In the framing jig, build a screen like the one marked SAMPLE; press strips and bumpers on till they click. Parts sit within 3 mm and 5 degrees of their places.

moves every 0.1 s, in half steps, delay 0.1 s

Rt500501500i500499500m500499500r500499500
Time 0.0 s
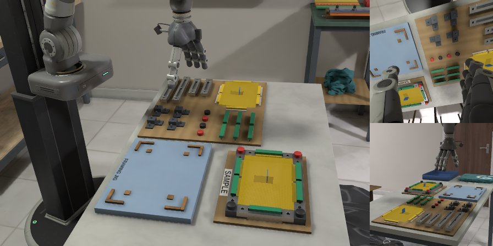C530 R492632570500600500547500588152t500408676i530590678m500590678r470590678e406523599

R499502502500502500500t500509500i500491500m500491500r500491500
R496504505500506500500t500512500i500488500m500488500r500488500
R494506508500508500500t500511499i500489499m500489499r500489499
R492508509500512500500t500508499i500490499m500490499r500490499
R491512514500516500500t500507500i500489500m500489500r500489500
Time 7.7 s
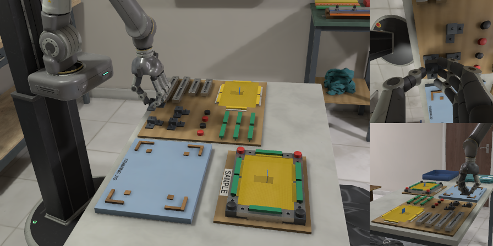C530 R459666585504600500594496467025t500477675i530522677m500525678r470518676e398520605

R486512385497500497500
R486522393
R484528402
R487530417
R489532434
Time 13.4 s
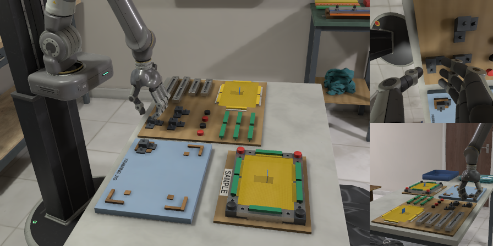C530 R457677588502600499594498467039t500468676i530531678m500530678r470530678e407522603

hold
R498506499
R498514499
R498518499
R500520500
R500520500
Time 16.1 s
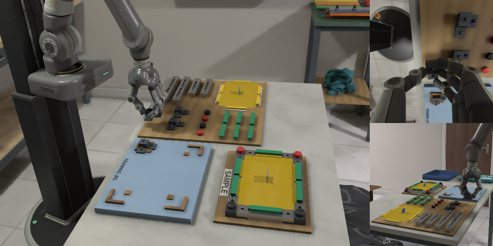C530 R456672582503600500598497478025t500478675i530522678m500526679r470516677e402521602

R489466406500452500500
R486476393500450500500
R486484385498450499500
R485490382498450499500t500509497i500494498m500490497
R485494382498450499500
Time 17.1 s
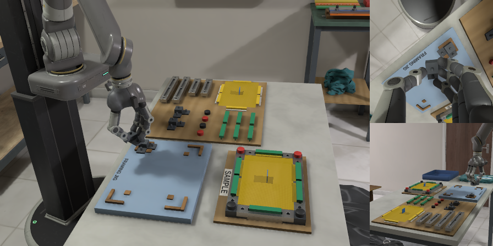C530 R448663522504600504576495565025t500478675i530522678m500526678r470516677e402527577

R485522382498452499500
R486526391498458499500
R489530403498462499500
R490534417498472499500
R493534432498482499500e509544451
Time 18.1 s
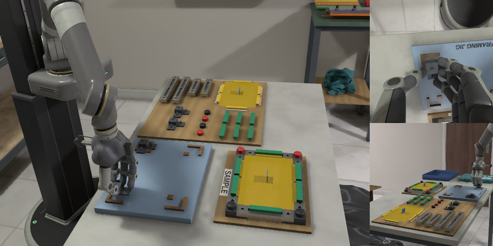C530 R443677478502600506533493594025t500478675i530522678m500526678r470516677e405549545

R500504503
R500504500
hold
hold
hold
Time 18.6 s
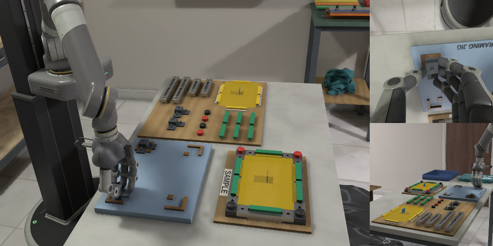C530 R443678478502600506533494594025t500478675i530522678m500526678r470516677e405550545

R500500500499500502500
R500500500496504505500
R500502500496506505500
R500504500497502503500
R500506500
R500508500
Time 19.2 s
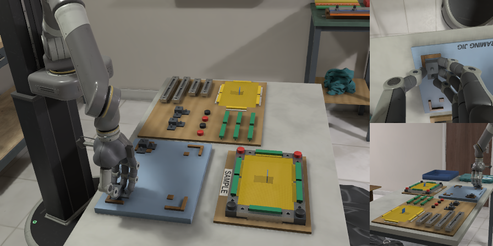C530 R443679478500600503535497594025t500478675i530522678m500526678r470516677e407550546

R500506500t500508497m500489496
R500504500
R498502499
hold
R497502497
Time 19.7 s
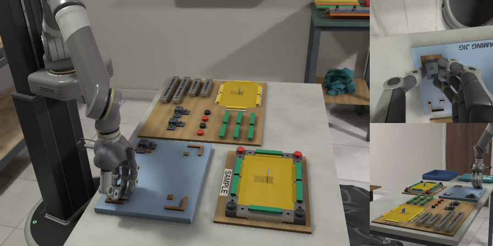C530 R443680478500600503535497594025t500477675i530522678m500526678r470516677e407550545

R498504499
R500506500
R500506500
R499504502
hold
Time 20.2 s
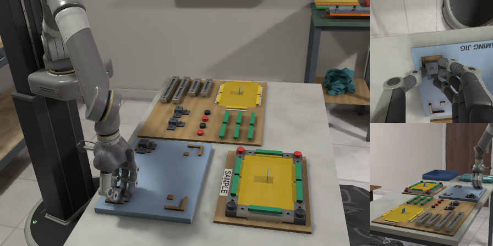C530 R442682478500600503535497594025t500477675i530522678m500526678r470516677e407551544

hold
R500500500t500506499i500496499m500493498
R500502500t500502500i500499500m500497500
Rt500499500i500501500m500501500r500501500
R500500500t500498500i500502500m500502500r500503500
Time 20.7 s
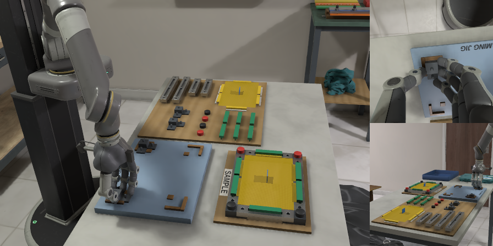C530 R442682478500600503535497594027t500476676i530522678m500526678r470516677e407551544

R500492500t500497500i500503500m500503500r500504500
R500482500t500496500i500504500m500504500r500505500
R500470500t500494500i500505500m500505500r500510501
R500462503500502500500t500496500i500503500m500502500r500508501
R504456514500508500500t500496500i500504500r500508501
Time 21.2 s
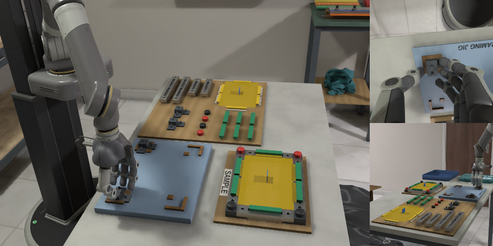C530 R442677478500600503535497594037t500471676i530527678m500531678r470524677e406549546

R510452529500516500500t500497500m500499500
R515456545500524500500
R520462560502532501500
R526470576502540501500r500501500
R532478591500546500500
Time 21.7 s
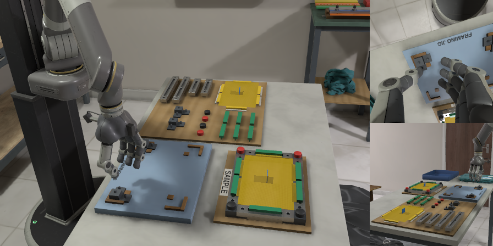C530 R446666489500600503555497583040t500467676i530530678m500531678r470530678e406540556

R533488602500548500500
R537494610500548500500
R538496614500550500500
R537498616502550501500
R537500616503548500500
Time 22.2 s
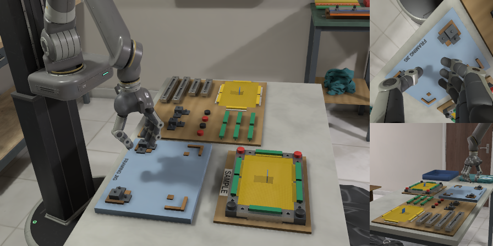C530 R456663519502600501587498549040t500467676i530530678m500531678r470530678e408530575

R537500613500548500500
R537502613500550500500
R538504614500550500500
R538510611500548500500
R538516611503548500500
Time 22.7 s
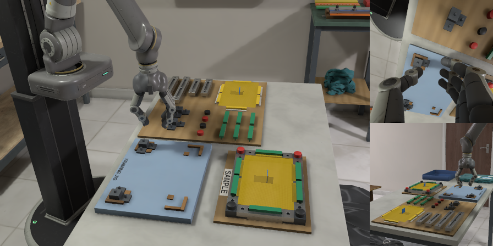C530 R467664551502600499600498504040t500467676i530530678m500531678r470530678e409525591

R535522606501544498500
R531528595500536500500
R527532581500528500500
R522534567503520500500
R516530550501510498500
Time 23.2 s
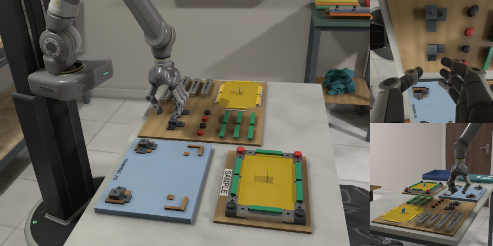C530 R475671577502600499595498470040t500467676i530530678m500531678r470530678e415525601

R512522533
R505516517
R502512504
R500506500
R500502500
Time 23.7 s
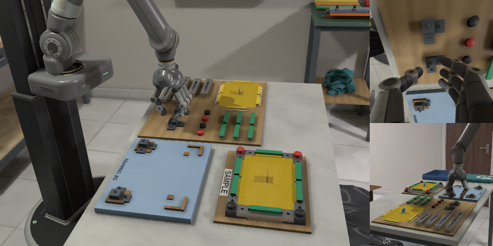C530 R477677583502600499594497467040t500467676i530530678m500531678r470530678e420527602

hold
hold
R498506499
R500514500502500501500
R500518500
R500520500
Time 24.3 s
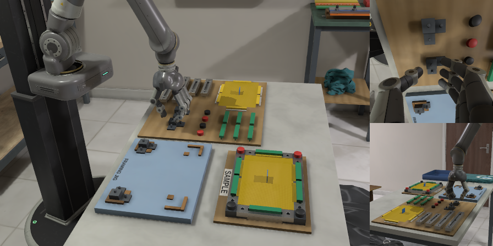C530 R477679584502600500595498467040t500467676i530530678m500531678r470530678e422528602

R499520502
R500520500t500505500i500496500m500495500r500496500
R501516498t500511500i500489500m500489500r500489500
R500512500t500504499i500498500m500498499r500499500
R500508500t500503500i500498500m500497500r500498500
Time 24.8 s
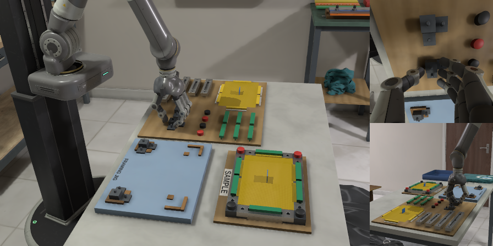C530 R477684584502600500595498467028t500473676i530525678m500525679r470524678e426531600

R500506500t500501500i500499500
Rt500506498i500496499m500495499r500496499
Rt500510497i500494499m500493498r500494499
Rt500512496i500494498m500492497r500493498
Rm500492498
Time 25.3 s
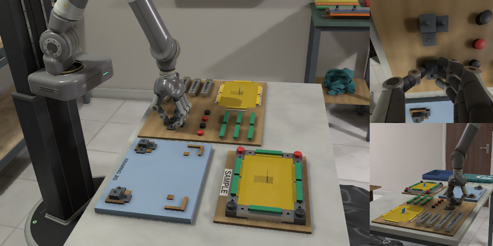C530 R477685584502600500595498467026t500476675i530522678m500525678r470521677e427531600

Rm500491498
Rr500499500
R500498500
R500492500i500495499
R498484499
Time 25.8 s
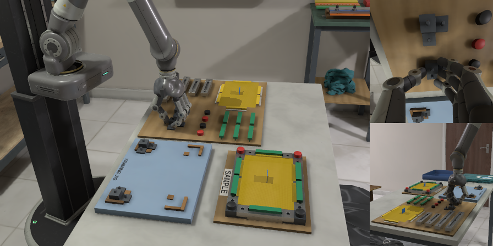C530 R477685584502600500594498467025t500477675i530522677m500525679r470518676e427531600

R498472499
R501464498500502500500
R504456493500510500500
R505452484500520500500
R510454475500532500500
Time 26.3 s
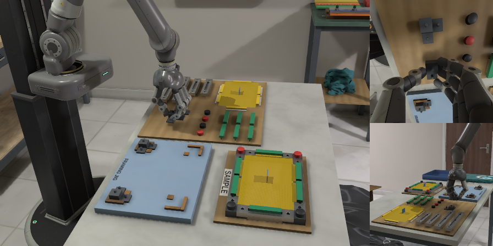C530 R478675582502600499593498462025t500477675i530522678m500525679r470518676e421528602

R512462466500544500500
R517472454498556499500
R520480447498564499500
R524488439498566499500e526512503
R526494436498566499500
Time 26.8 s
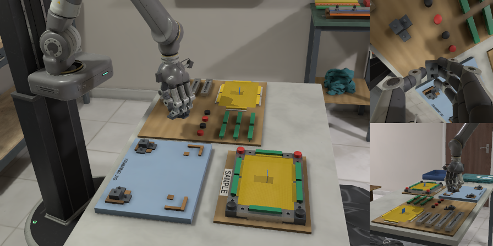C530 R482666570503600498563497422025t500477675i530522678m500525679r470518676e418526603

R526498436497564500500
R524500432497564500500
R526504431497566500500
R526510433497564500500
R524518439497556500500
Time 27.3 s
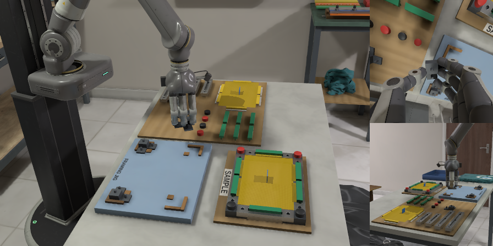C530 R489667552500600495504495400025t500477675i530522678m500525679r470518676e429532602

R522524445498548499500
R518530453498536499500
R513532462498526499500
R510528472498514499500t500509497m500490496
R506522479
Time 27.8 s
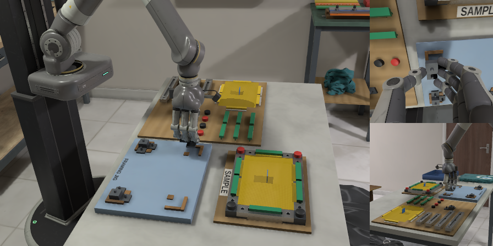C530 R495674539498600495468495406025t500477675i530522678m500525679r470518676e442542597

R503516490
R501510498
R500506500
R500504500
R500504500
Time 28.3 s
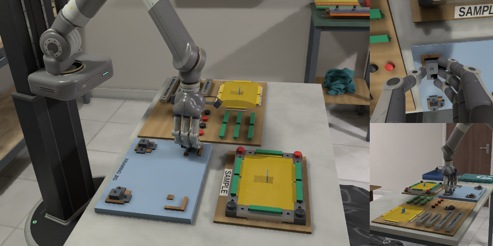C530 R495678537498600495467494406025t500477675i530522678m500525678r470518676e444545595

hold
hold
hold
R500500500500498497500
R499502502499496494500
R499502502
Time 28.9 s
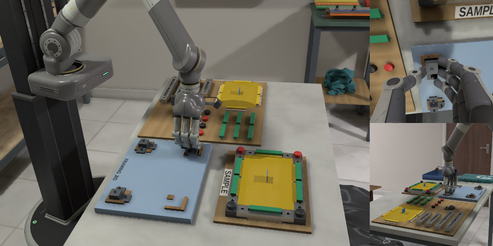C530 R495678537499600495468495405025t500477675i530522678m500525678r470518676e444545595

R500504500501500498500
R500506500
R498508499
R498506499
R500504500
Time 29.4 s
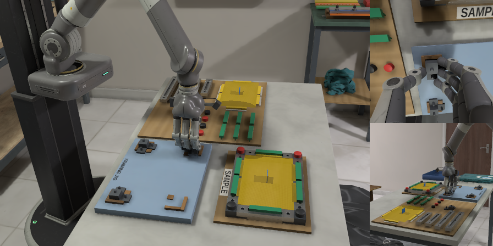C530 R495680537501600495469496405025t500477675i530522678m500525678r470518676e444545594

R502502501
R503502503
R503502503
R502504501
R500506500
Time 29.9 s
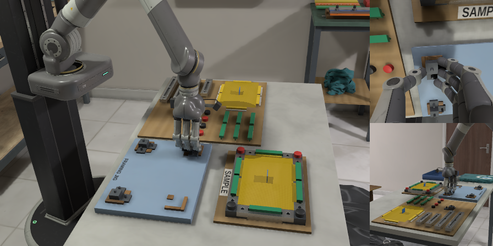C530 R496681537501600495469495405025t500477675i530522678m500525678r470518676e444546594

R500506500
R500504500
hold
hold
R499502502t500506498m500492498
Rt500502499i500498499m500497499
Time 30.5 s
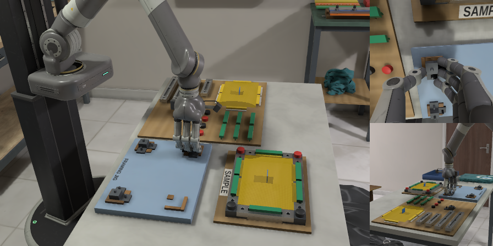C530 R496682537501600495469496405025t500477675i530522678m500525678r470518676e445546593

R500502500t500499500i500501500m500501500r500501500
R500500500t500498500i500502500m500502500r500502500
R500492500t500497500i500504500m500503500r500504500
R500484500t500496500i500504500m500504500r500505500
R500474500t500495500i500505500r500508501
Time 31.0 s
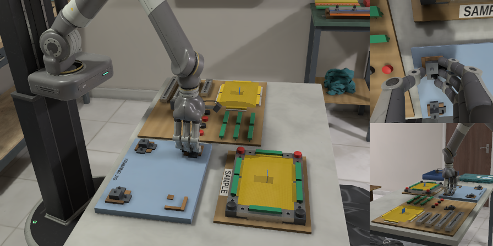C530 R496682537501600495469496405030t500474675i530524678m500528678r470519676e445546594

R499466502500498500500t500495501i500504500r500508502
R497460510500490500500t500496501i500503500r500507502
R494456523500480500500i500502500r500504501
R492458538500466500500t500498500
R491464552502456501500r500501500
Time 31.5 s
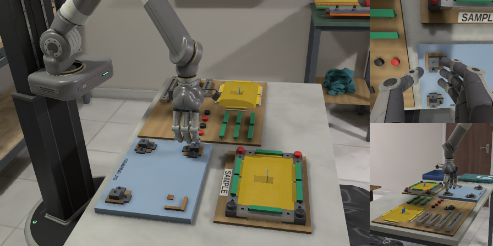C530 R495672540502600495476496403039t500469676i530530678m500531678r470529678e439540596

R487474567502446501500r500501500
R484482577500438503500
R482488589500434503500
R483494597502434501500
R481498599502436501500
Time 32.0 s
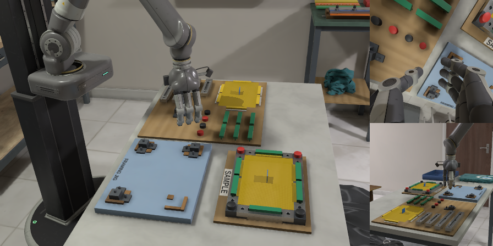C530 R491665559503600496530496405040t500467676i530530678m500531678r470530678e427531602

R479500599500436503500
R480504600500434503500
R481510596500436503500
R482516591500444503500
R484524583502454501500
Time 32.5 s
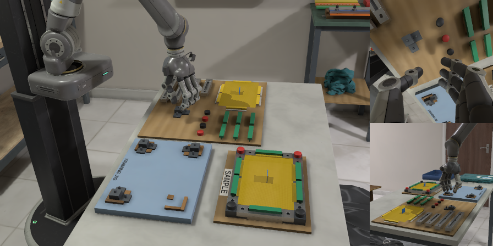C530 R486666587503600498580496441040t500467676i530530678m500531678r470530678e418526607

R486530571502464501500
R487532557502474501500
R491528542502488501500
R494524529
R497518516
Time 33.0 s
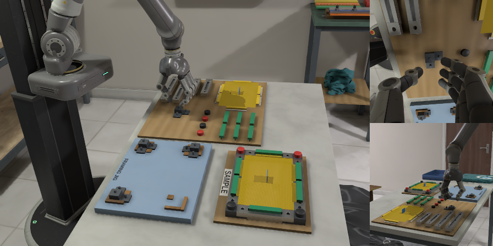C530 R482674605503600499595497468040t500467676i530530678m500531678r470530678e420527611

R499512504
R500506500
hold
R500500500
hold
hold
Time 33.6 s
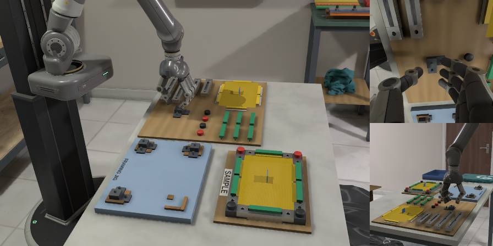C530 R482677607502600499594497467040t500467676i530530678m500531678r470530678e422528612

R501506498
R501512498
R501518498
R500520500
R500520500
R500518500t500504500i500496500m500495500r500496500
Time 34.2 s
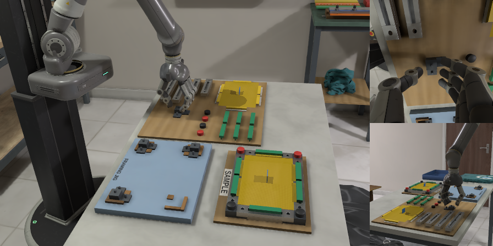C530 R482681607502600499594498467040t500467676i530530678m500531678r470530678e425530612

R500516500t500508500i500493500m500493500r500493500
R500512500t500504499i500498499m500498499r500498499
R500508500t500502500i500498500m500497500r500497500
R500504500t500505500i500495500m500495500r500495500
Rt500504500i500496500m500496500r500496500
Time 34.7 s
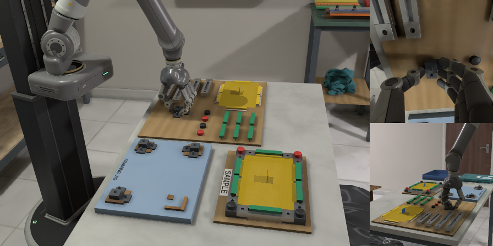C530 R482685607502600499594497467030t500472675i530526678m500526678r470526678e429531611

Rt500499500i500495500m500499500r500495500
Rt500502499i500500499m500497499r500499500
Rt500507498i500498499m500495498r500498499
Rt500512497i500497499m500493498r500497499
Rt500512496i500496499r500496498
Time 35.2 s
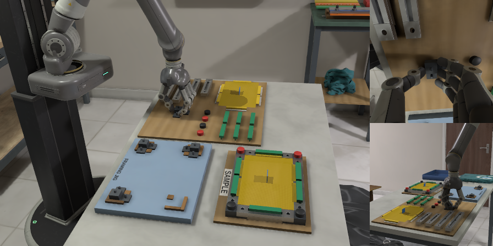C530 R482685607502600499594497467026t500475676i530522677m500524678r470520677e429532611

Ri500495499m500492498
R500492500m500490498
R500484500r500499500
R500476500t500509497
R500470497
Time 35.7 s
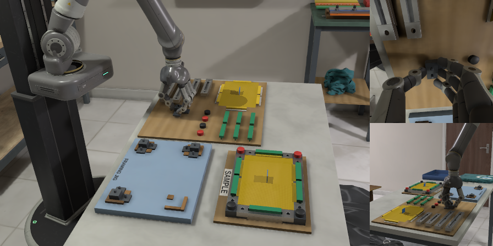C530 R482682607502600499594497467025t500477675i530522678m500525679r470517676e427531612

R500460487500510500500
R502454473500524500500
R501454457500536500500
R502458444500548500500
R501462429500560500500
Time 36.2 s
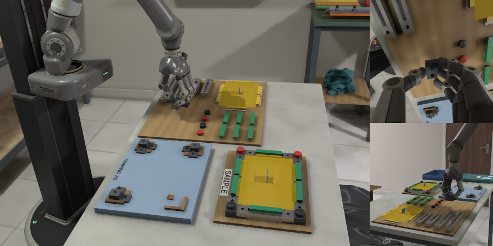C530 R482671599503600499585497448025t500477675i530522678m500525679r470517676e419526611

R502466416500568500500
R503474404497572500500
R504482397497574500500
R504490394500572500500
R502494393500572500500
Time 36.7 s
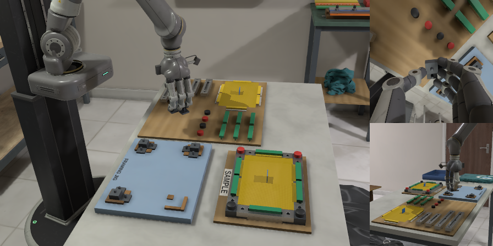C530 R483663574501600497534497406025t500477675i530522678m500525679r470517676e417526607

R502498393497572500500
R504500394497572500500
R504500394497572500500
R502500393497572500500
R501500395497572500500
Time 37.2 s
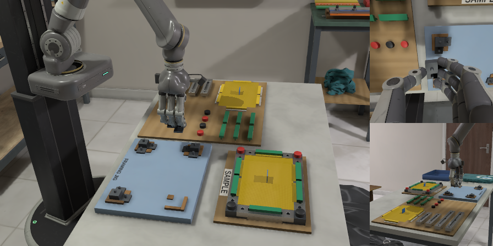C530 R484663544498600497465496406025t500477675i530522678m500525679r470517676e428532601

R504500394497572500500
R504500394497572500500
R502500393498572499500
R502502393498572499500
R502506393499570502500t500508498i500494498m500489496
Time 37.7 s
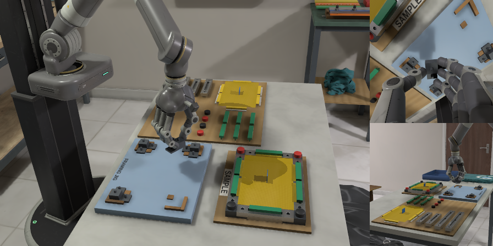C530 R484663515496600498412495452025t500477675i530522678m500525679r470517676e441544590

R502514393499570502500
R504522394498570499500
R501528400498564499500
R501532410497554500500
R501534426498540499500
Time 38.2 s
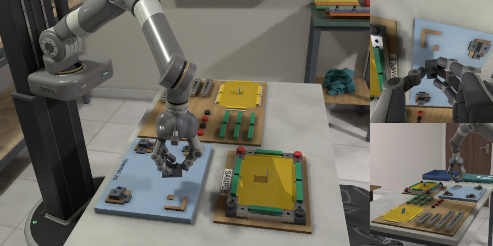C530 R485668486494600502401494515025t500476676i530521677m500524678r470517676e451564572

R501534439498526499500
R500528453498514499500
R501524467
R503516484
R501510496
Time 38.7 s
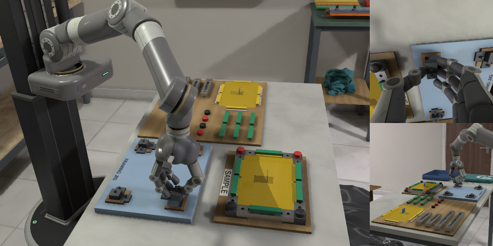C530 R485677473494600503406493533025t500476676i530521677m500524678r470517676e452580558

R499506502
R499504502
R500502500
hold
hold
R502500501
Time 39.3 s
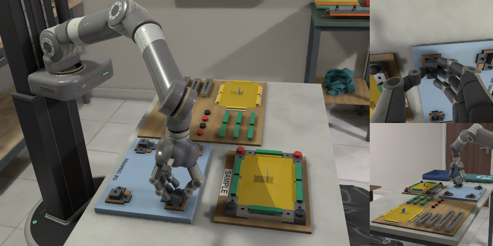C530 R485678473494600502406494532025t500476676i530521677m500524678r470517676e452581558

hold
R500500500
hold
R497500500498500499500
R496502502500502497500
R497502503500502497500
R497504500
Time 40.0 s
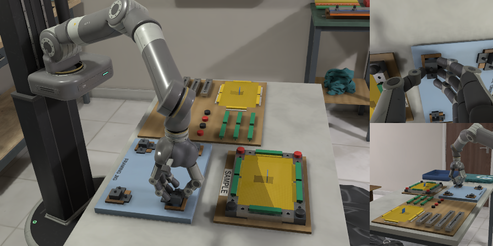C530 R485679473496600502406495533025t500476676i530521677m500524678r470517676e452580558

R500506500
R500508500
R500506500
hold
R501500498
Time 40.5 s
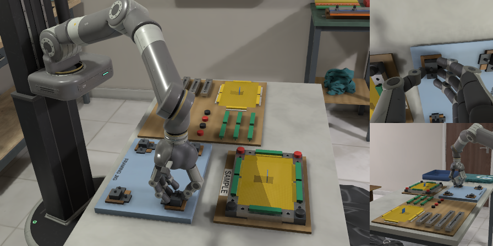C530 R485680473496600502406496533025t500476676i530521677m500524678r470517676e452581559

R503502497
R501504498
R500506500
R500506500
R500506500
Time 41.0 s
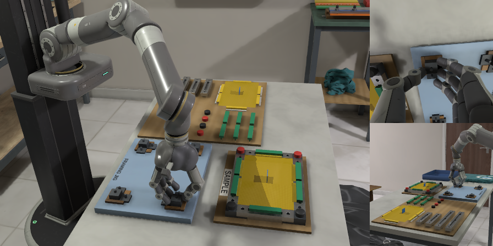C530 R485681472496600502406496533025t500476676i530521677m500524678r470517676e452581558

hold
hold
hold
R500500500t500505498i500498499m500495498
R500502500t500499500i500499500m500499500
Rt500498500i500502500m500501500r500502500
